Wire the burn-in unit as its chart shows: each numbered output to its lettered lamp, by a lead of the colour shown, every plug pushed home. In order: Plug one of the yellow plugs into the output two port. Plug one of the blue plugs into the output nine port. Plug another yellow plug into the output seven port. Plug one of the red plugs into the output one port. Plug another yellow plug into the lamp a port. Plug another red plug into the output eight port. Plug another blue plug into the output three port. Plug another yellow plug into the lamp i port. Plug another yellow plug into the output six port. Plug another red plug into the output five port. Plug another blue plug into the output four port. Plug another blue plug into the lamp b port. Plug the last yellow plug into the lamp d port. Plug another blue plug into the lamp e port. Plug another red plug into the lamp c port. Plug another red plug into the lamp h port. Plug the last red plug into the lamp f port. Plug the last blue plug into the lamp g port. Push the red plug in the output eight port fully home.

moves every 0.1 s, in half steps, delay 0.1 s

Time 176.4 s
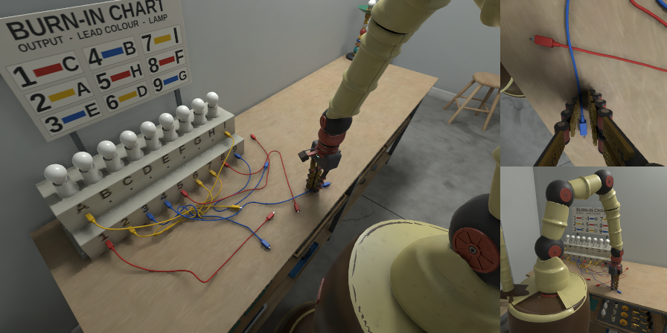C544 R564668396500600501462499592016e573501357

R516440505
R529438508
R539452513
R539470513
R525486510
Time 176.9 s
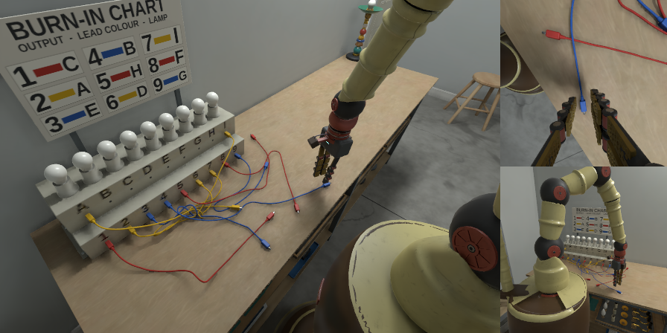C544 R570655398500600501462499592030e578493350

hold
hold
R500496496
hold
hold
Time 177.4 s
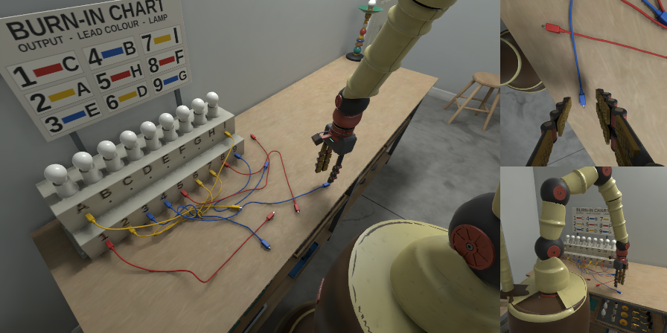C544 R572654400500600501462499592044e580492350

hold
R500496498
hold
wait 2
R504516496500494500478
R510534497500488500500
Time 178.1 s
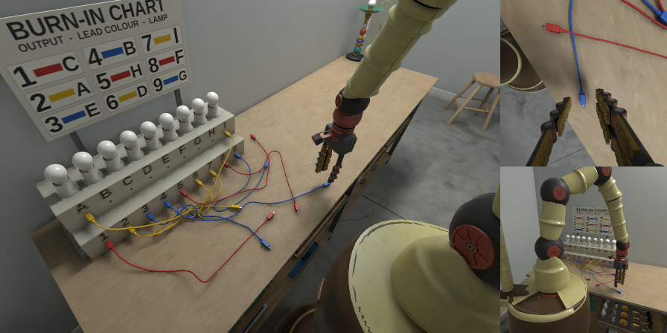C544 R572654400500600501461499592044e580492350

R510550497500486500500
R508552501500488500500
R504546496
R502532496502498500500
R500514498
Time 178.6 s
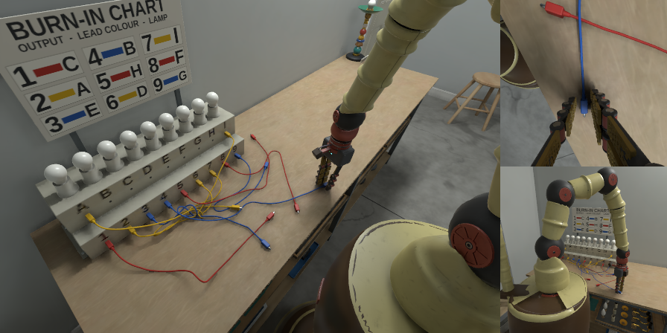C544 R574667399500600499453501588022e580500358

hold
R500502498502500500478
hold
hold
hold
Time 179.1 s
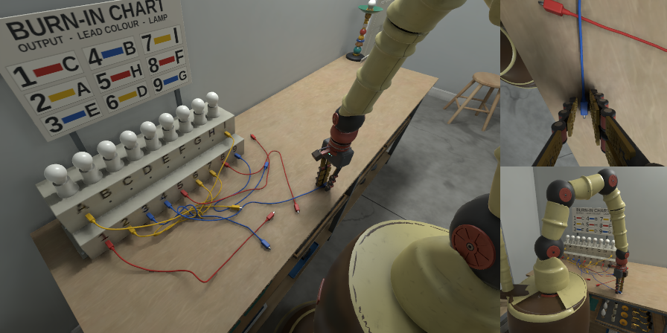C544 R574668399500600500453500588022e579502359

hold
hold
hold
hold
hold
